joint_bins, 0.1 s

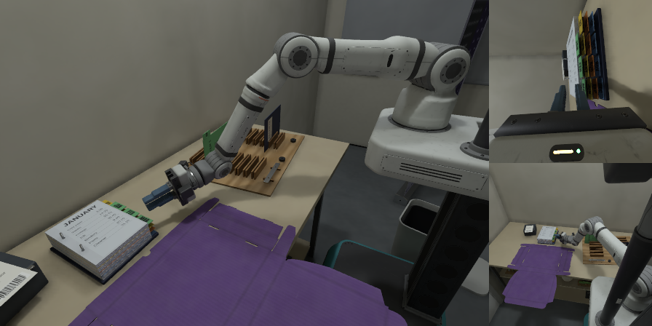R joints -37 78 72 144 54 -78, 640 571 91, 39 90 -18, 1 -20 -98, 17. Torso joints 596. Base. Camera 125 904 535, 46 -73 -51, -86 -51 -3

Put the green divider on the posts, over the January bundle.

130 120 133 117 126 127 40 128 128 128 128
